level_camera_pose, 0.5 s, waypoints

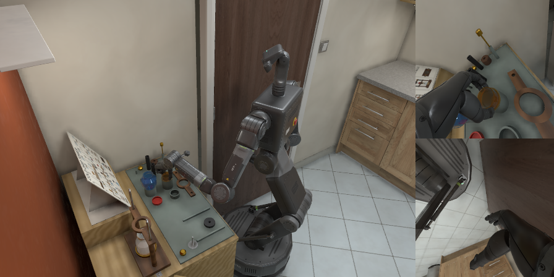R 362 1338 1554, 90 42 -8, -32 80 51, 96, tips 15 -12 123, 21 106 124, 4 106 125, -13 107 122, -28 104 102. L -225 1183 1256, 0 100 0, 63 0 -77, 46, tips 15 -17 124, 24 -78 125, 6 -79 125, -10 -40 61, -21 -39 55. Base. Camera 2055, 0 59 80, 100 0 0
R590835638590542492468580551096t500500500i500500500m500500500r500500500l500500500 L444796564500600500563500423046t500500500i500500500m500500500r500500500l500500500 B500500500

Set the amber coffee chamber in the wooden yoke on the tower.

R590835639 L444787564500600500563500423032t501477495i499512498m500512497r500499497l500499497
